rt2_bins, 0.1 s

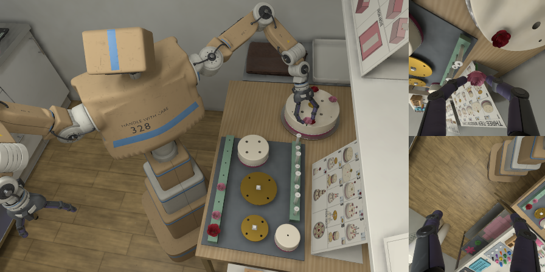R 307 -432 486, 0 0 -100, 0 100 0, 126, tips 0 -74 146, 0 74 147. L 263 619 190, 52 -6 -85, 11 99 0, 35, tips 0 25 146, 0 -26 146. Base. Camera 863 -104 1322, -55 20 -81, 48 87 -11

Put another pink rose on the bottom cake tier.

0 128 128 128 128 128 128 0 128 128 128 128 128 128 129 142 129 128 127 144 215 128 128 128 128 128 128 128 128 128
